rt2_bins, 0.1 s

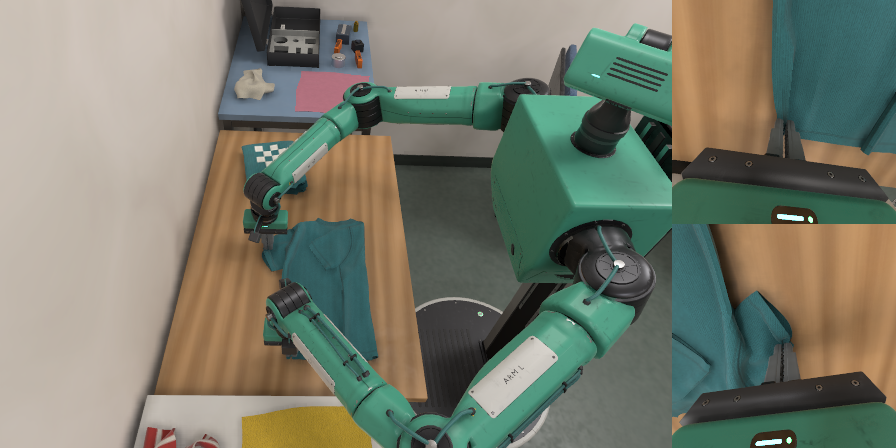R 694 -112 14, 1 0 -100, 100 0 1, 2. L 615 197 15, 0 0 -100, -100 1 0, 4. Base. Camera 570 647 999, -5 -65 -76, -100 2 5

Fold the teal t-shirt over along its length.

0 128 128 128 128 128 128 255 128 128 128 128 128 128 241 128 128 128
